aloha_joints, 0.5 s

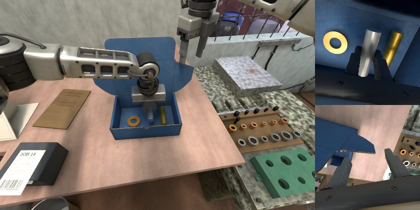R joints 99 22 -84 70 -86 101 -165, 532 -113 246, 0 0 -100, 56 -83 0, 65. L joints 88 17 -103 90 -95 76 -101, 448 31 58, 4 1 -100, 9 -100 0, 24. Torso joints 448. Base. Head 0 49. Camera 119 0 468, 66 0 -75, 0 -100 0
[1.529, 0.300, -1.796, 1.570, -1.655, 1.327, -1.762, 0.22, 1.723, 0.378, -1.468, 1.218, -1.494, 1.765, -2.877, 0.59, 0.448, 0.000, 0.000, 0.000, -0.001, 0.850]

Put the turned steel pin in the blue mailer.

[1.462, 0.291, -1.831, 1.528, -1.708, 1.263, -1.776, 0.35, 1.723, 0.378, -1.468, 1.218, -1.494, 1.765, -2.877, 0.59, 0.448, 0.000, 0.000, 0.000, 0.000, 0.849]
